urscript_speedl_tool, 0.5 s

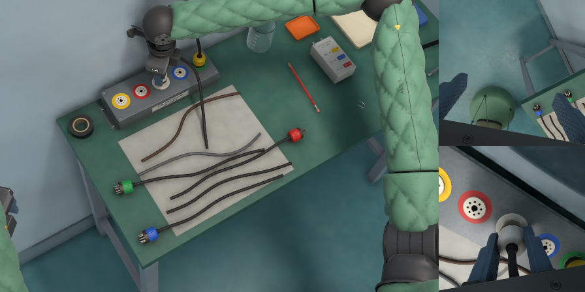R -34 1342 860, 0 100 0, 22 0 98, 30. L -304 1105 343, 0 100 0, 22 0 98, 110. Camera 1424, 8 89 44, 100 -9 0

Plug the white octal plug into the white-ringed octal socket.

speedl(in_tool([0.001, -0.002, 0.011, -0.01, 0.00, 0.00]), a=5) # right
rq_move(255) # right
speedl(in_tool([0.001, -0.002, 0.000, 0.00, 0.00, 0.00]), a=5) # left
rq_move(0) # left
